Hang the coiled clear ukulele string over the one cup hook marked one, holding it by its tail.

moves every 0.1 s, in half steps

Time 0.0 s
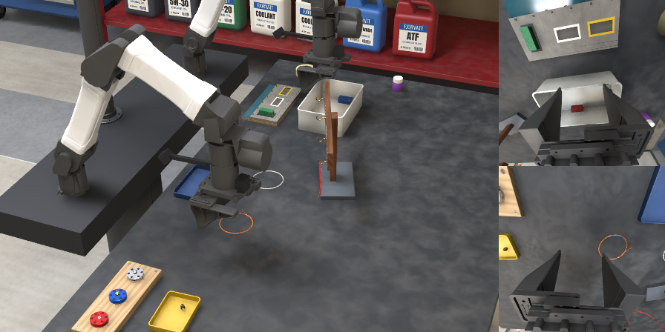C535 R472769591500600500539500592075 L532769729500600500540500592075

R500500500500500500493
R503494510500498500500
R507482523500494500488
R515470545500488500500
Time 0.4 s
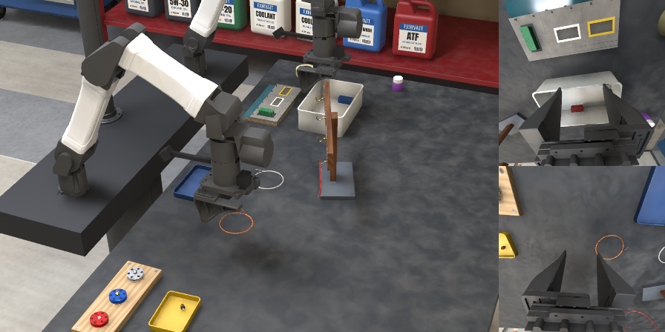C535 R473768594500600500537500593056 L532769729500600500540500592075

R526464567500484500490
R534466589500484500500
R536472599500484500491
R536478607500484500500
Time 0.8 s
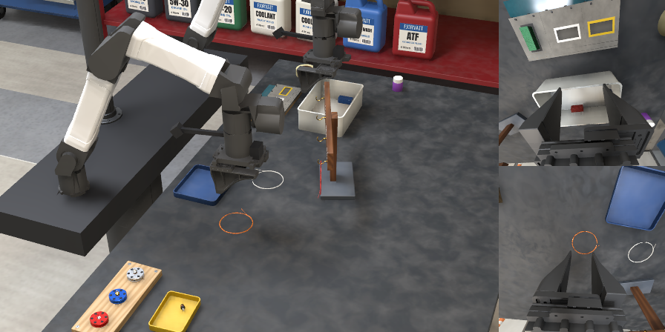C535 R480762610501600500526500597037 L532769729500600500540500592075

R535488609500486502490
R535496611500486502500
R535502611500486502490
R537508611500486502500
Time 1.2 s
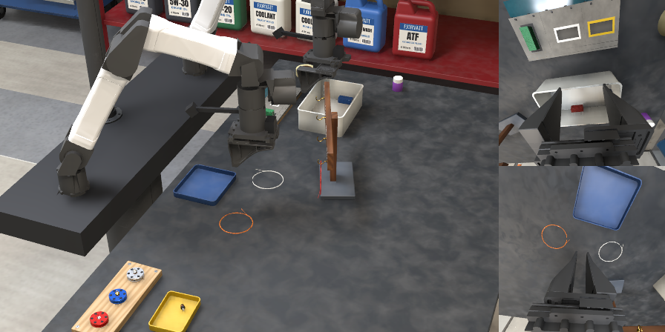C535 R487761630501600500517500599017 L532769729500600500540500592075

R535516611500486502500
R534526607500484500500
R534534603500484500500
R528542587500484502500
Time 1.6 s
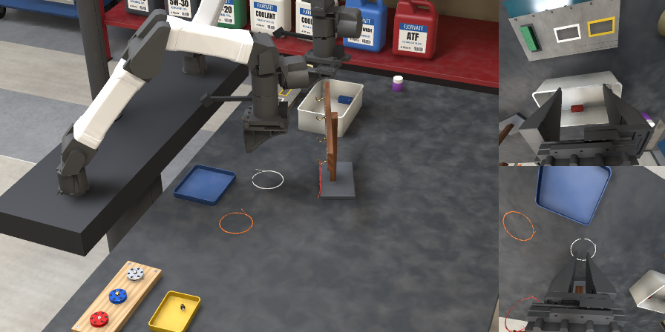C535 R494766650501600500506500600017 L532769729500600500540500592075

R524548572498484502500
R516546549498488502500
R510538531500490502500
R504524516
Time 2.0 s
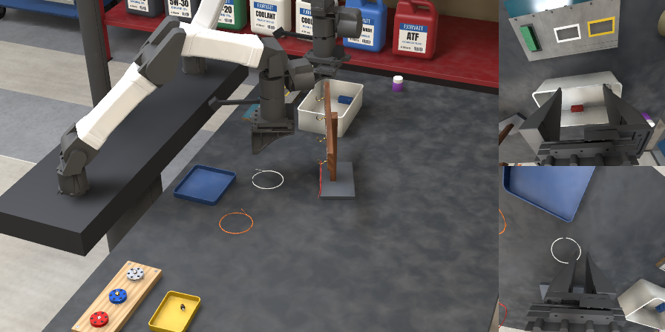C535 R496773658500600500498500600017 L532769729500600500540500592075

R503512508
hold
hold
R502506500
R502516498500494500500
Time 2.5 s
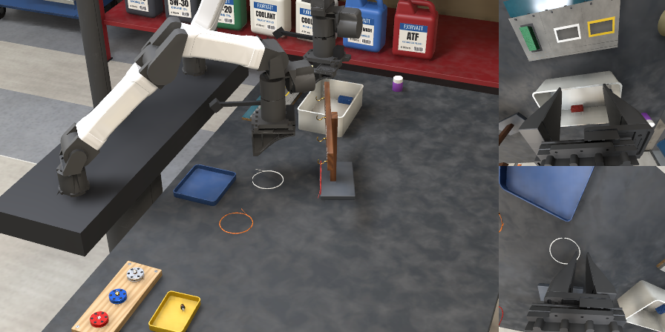C535 R496774658500600500498500600017 L532769729500600500540500592075

R503530494502490500500
R503540492502488502500
R502542496502490502500
R502538496
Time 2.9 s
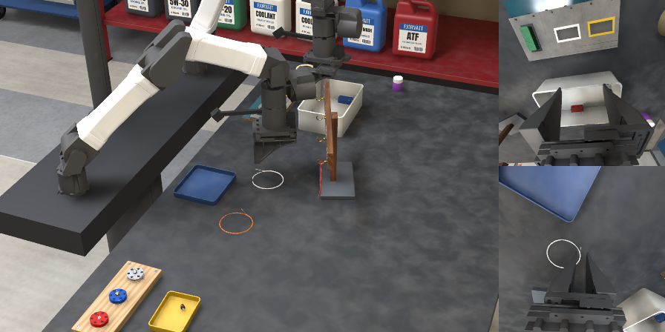C535 R497780657499600501492499600017 L532769729500600500540500592075

R502532496
R502524498
R500520500
hold
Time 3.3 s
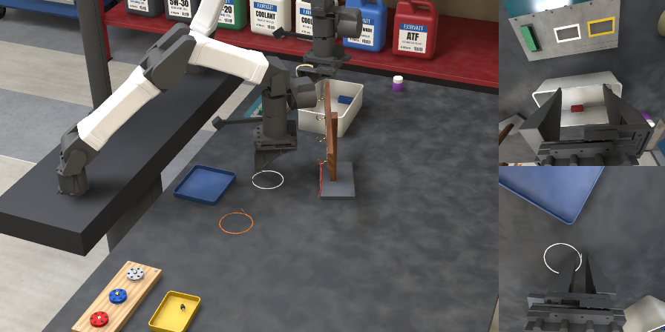C535 R497785657499600501491499600017 L532769729500600500540500592075

hold
hold
R500504500502498500483
hold
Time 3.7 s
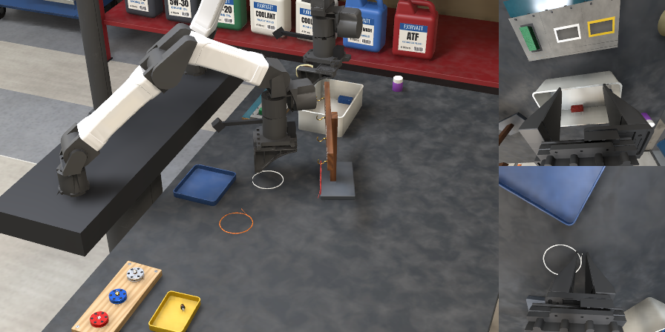C535 R497785657499600501491499600004 L532769729500600500540500592075

hold
hold
R500498502
R500488502
R502476502502500498500
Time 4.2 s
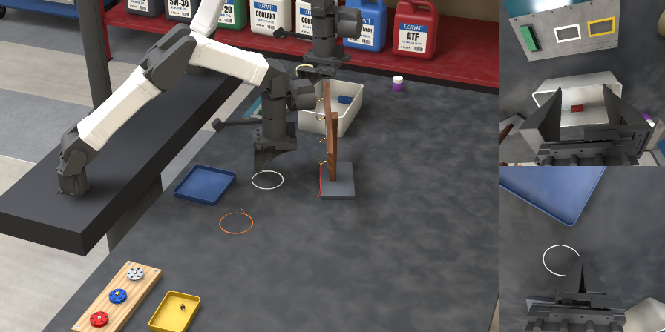C535 R497784657499600501491499600000 L532769729500600500540500592075

R504454504501510488500
R504436504501520478500
R506422503501528472500
R511418505503530470500
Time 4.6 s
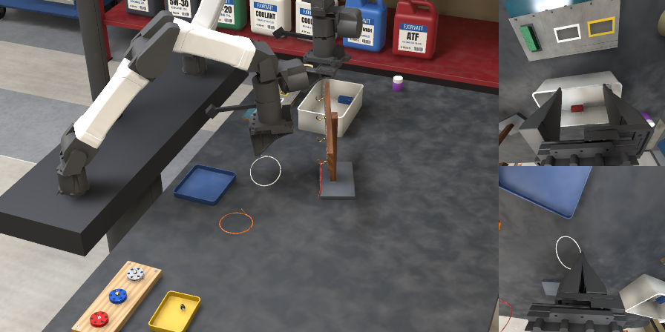C535 R498773658513599501503499600000 L532769729500600500540500592075

R515420510502530468500
R517426512504530467500
R520440516506530467500
R520456516506528469500
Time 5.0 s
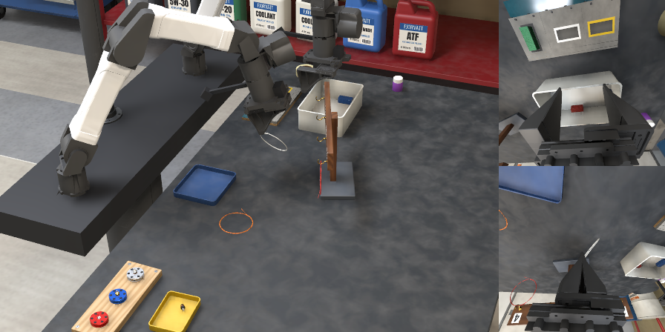C535 R501760660533595500521493598000 L532769729500600500540500592075

R514474513506520479500
R507488505503510490500
hold
hold
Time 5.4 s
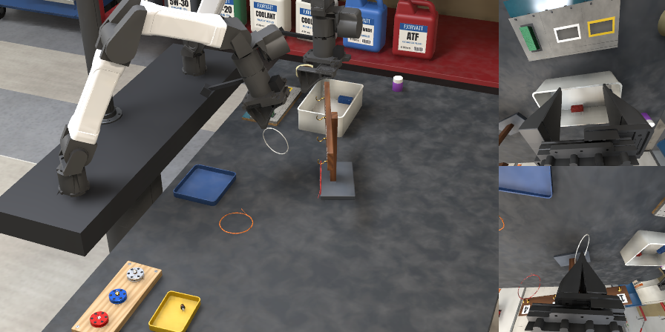C535 R502758661538592499526490596000 L532769729500600500540500592075

hold
hold
hold
hold
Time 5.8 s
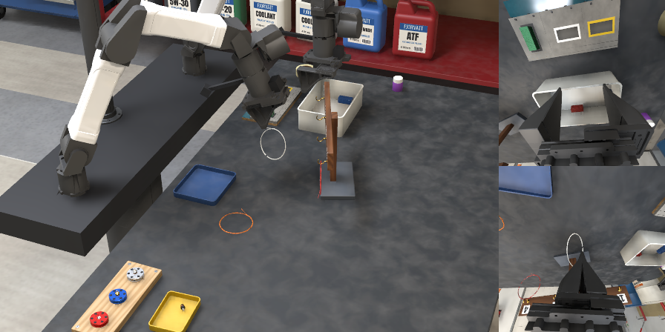C535 R502758661538592499526490596000 L532769729500600500540500592075

hold
hold
hold
hold
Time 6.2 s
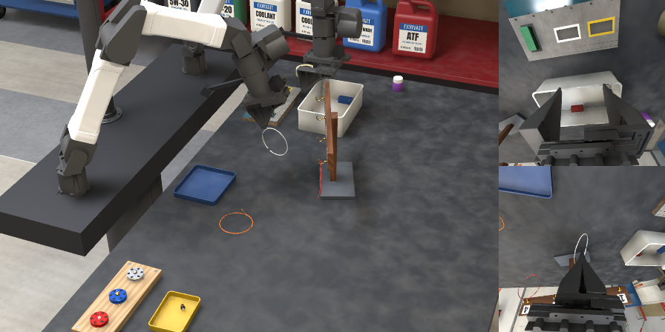C535 R502758661538592499526490596000 L532769729500600500540500592075

hold
hold
hold
hold
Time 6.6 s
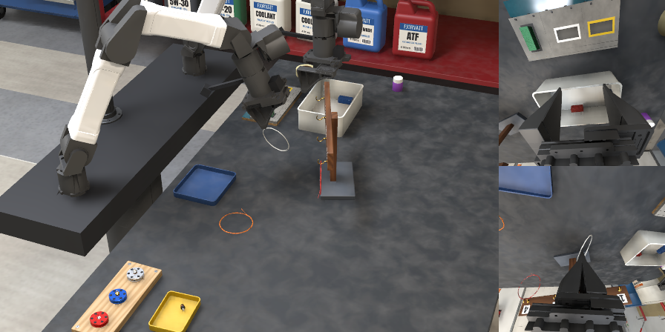C535 R502758661538592499526490596000 L532769729500600500540500592075

hold
hold
hold
R506484503503510494500
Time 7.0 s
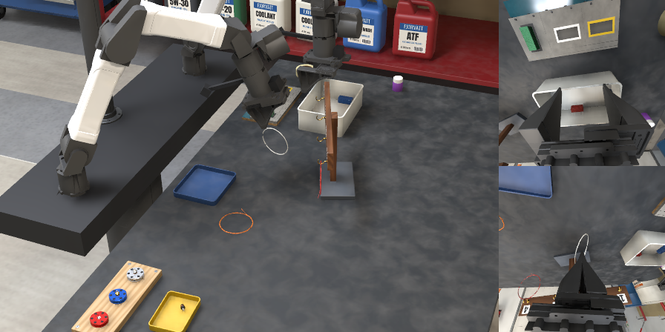C535 R502758661539592499527490596000 L532769729500600500540500592075

R511474509509520491500
R518466518513530486500
R521464526515534486500
R526464531516534484500
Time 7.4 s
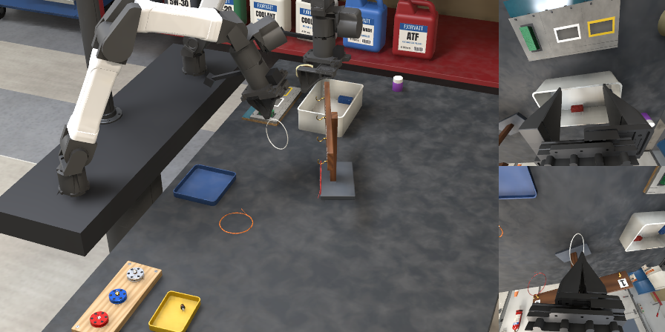C535 R505753665545589499542480588000 L532769729500600500540500592075

R528466537518536484500
R533468541518536486500
R535470542518536486500
R535478540518534486500
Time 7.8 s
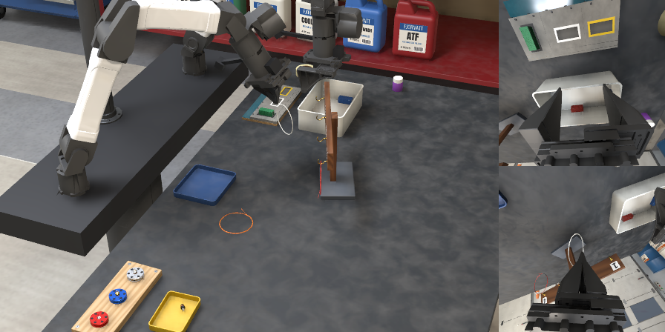C535 R510747672552585498558466574000 L532769729500600500540500592075

R533484539521534488500
R535486538521534488500
R537486538521534488500
R536490536523532487500
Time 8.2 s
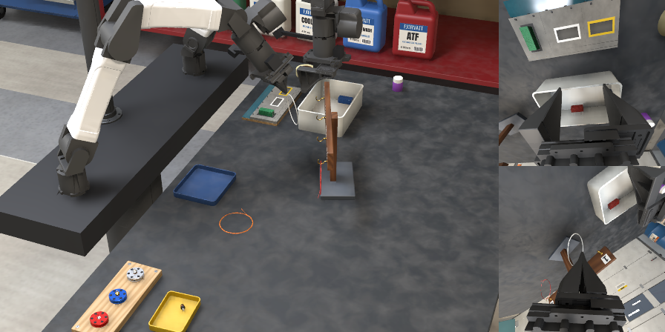C535 R516745679558582498569453555000 L532769729500600500540500592075

R538492532523532487500
R537494526523532489500
R536496518523532491500
R531498510521528492500
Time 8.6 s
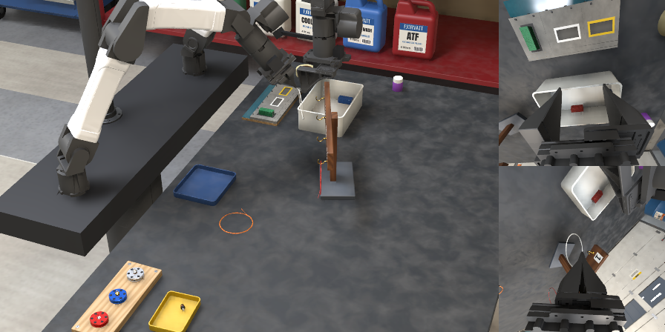C535 R522744683562578498575442533000 L532769729500600500540500592075

R525498505517522494500
hold
hold
hold
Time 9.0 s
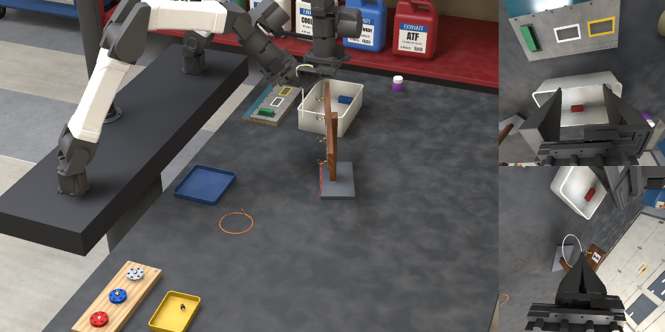C535 R524744684563577498575439525000 L532769729500600500540500592075

hold
hold
hold
R514500500
R526500501
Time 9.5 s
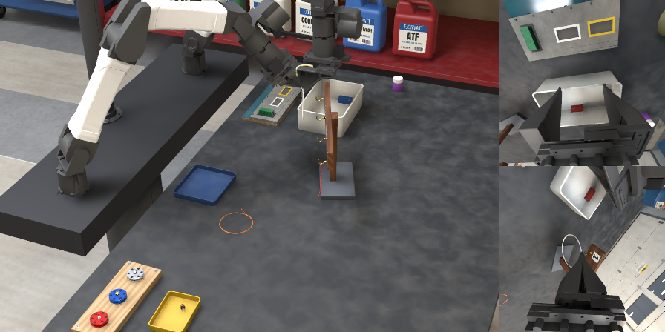C535 R524744684563577498575439524000 L532769729500600500540500592075

R534500502
R536504500
R534510500
R528516499
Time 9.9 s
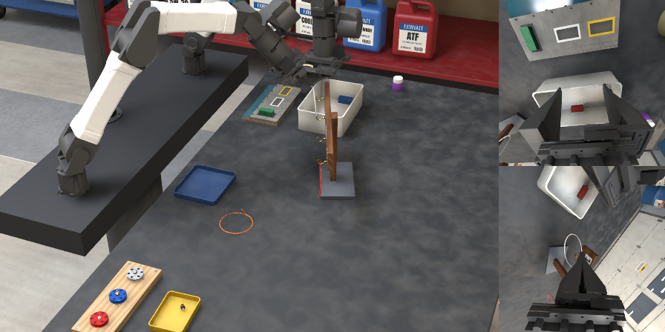C535 R532744684564577498575438523000 L532769729500600500540500592075

R518520500
R508524501
R502524502
R500520502
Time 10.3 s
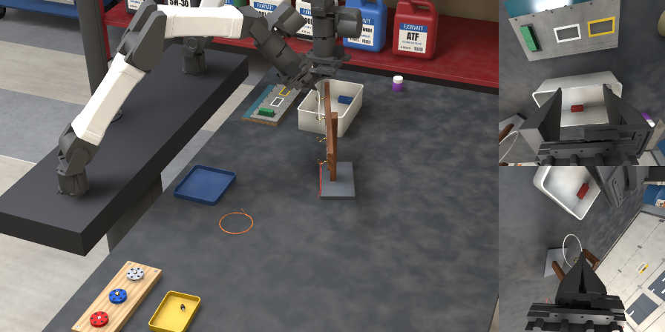C535 R534747684564577497575439523000 L532769729500600500540500592075

R500518502
R502514500
hold
hold
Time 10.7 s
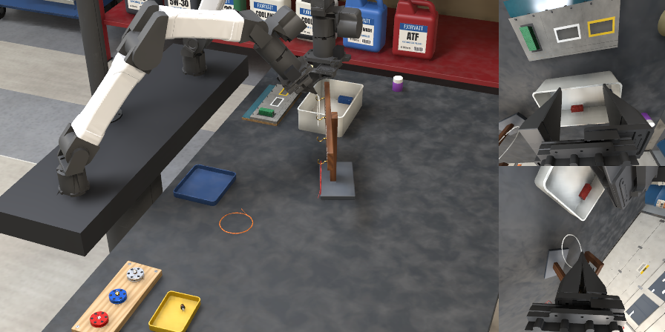C535 R534749684564577497575439524000 L532769729500600500540500592075

R500504502
hold
hold
hold
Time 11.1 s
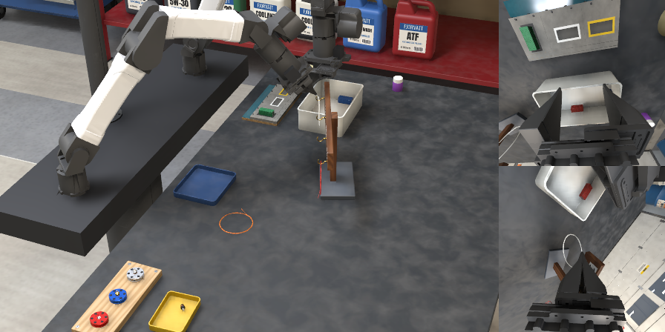C535 R534749684563577497575439524000 L532769729500600500540500592075

hold
hold
hold
hold
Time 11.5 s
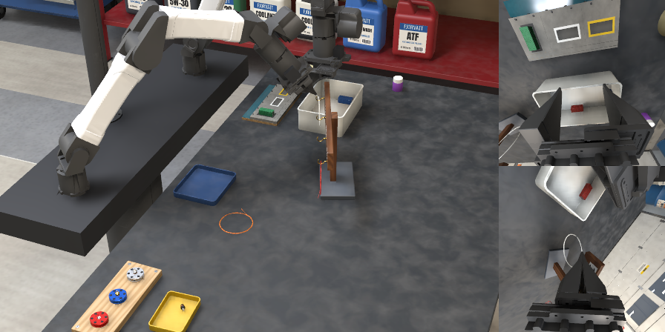C535 R534750684563577497576439524000 L532769729500600500540500592075

hold
hold
hold
hold
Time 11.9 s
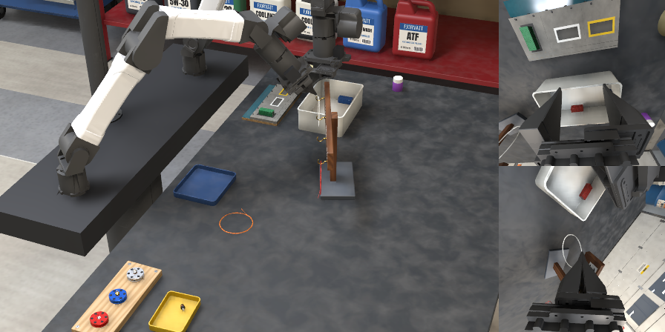C535 R534750684563577497576439524000 L532769729500600500540500592075

hold
R502502502500500500510
R502502502500500500509
hold
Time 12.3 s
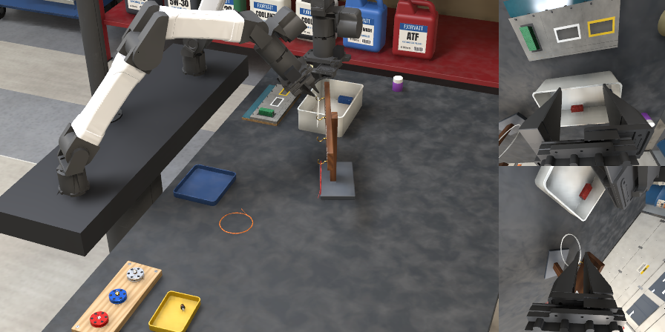C535 R534750684563577497575439524008 L532769729500600500540500592075

R494494501
R488488501500500500511
R474474499
R460460499502500500528
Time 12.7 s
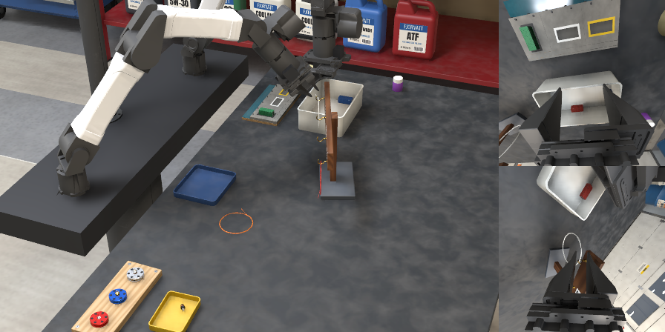C535 R532748684564577497575439524019 L532769729500600500540500592075

R442450501
R428446502500502500534
R418448503
R416450502
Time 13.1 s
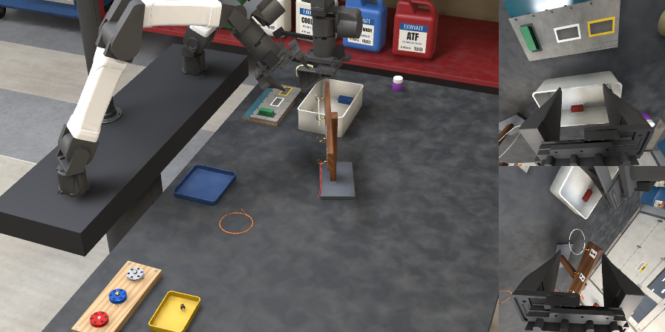C535 R520738685564577498575438524074 L532769729500600500540500592075

R430462500
R447472498
R470484497
hold
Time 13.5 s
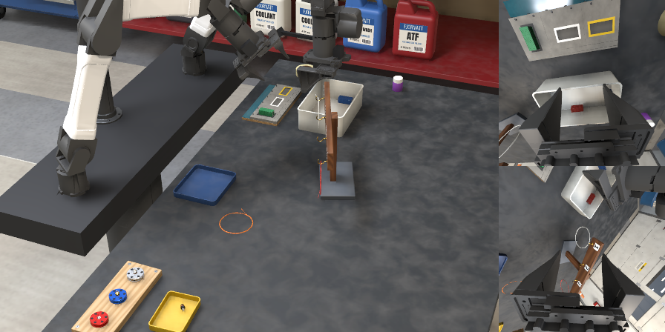C535 R510732685564577498575438524074 L532769729500600500540500592075

R496498496
hold
hold
hold
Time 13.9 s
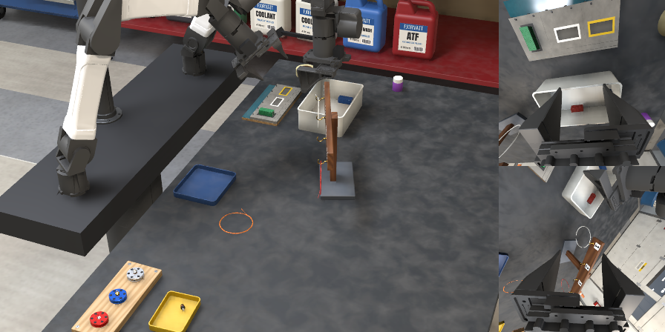C535 R509732685564577498575439524074 L532769729500600500540500592075

hold
hold
hold
hold
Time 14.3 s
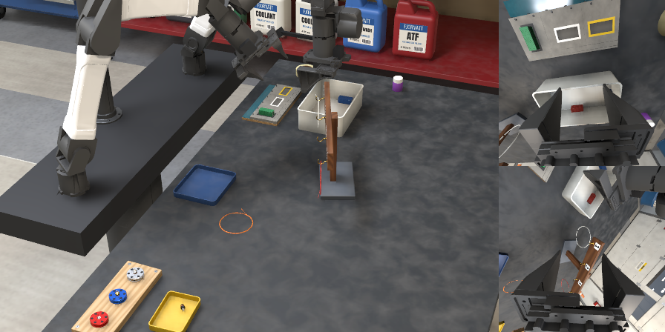C535 R509732685564577498575439524074 L532769729500600500540500592075

done
